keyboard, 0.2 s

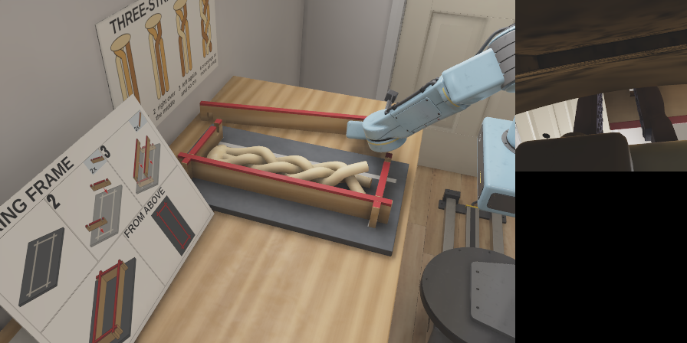R 310 671 1023, 15 57 81, -98 1 17, 23. Base. Camera 687, 0 62 79, 100 0 0

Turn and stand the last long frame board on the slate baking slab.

> r1 s5 z12
